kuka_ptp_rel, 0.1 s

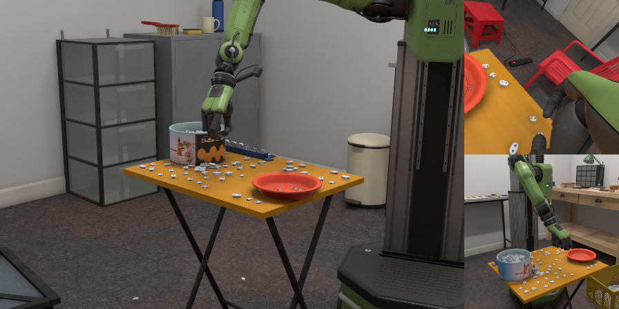R joints -56 120 87 4 123, 495 -485 112, -6 4 -100, 100 -3 -6, 15, tips 17 26 106, 17 68 108, 6 43 74, -10 41 66. Torso joints 541. Base. Camera 1881 106 444, -90 -37 -24, -38 93 1

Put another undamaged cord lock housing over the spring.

PTP_REL {A1 -0.06, A2 0.03, A3 0.04, A4 -0.07, A5 0.02}
GRIP(14.8)
SET_torso({t1 -10.1})
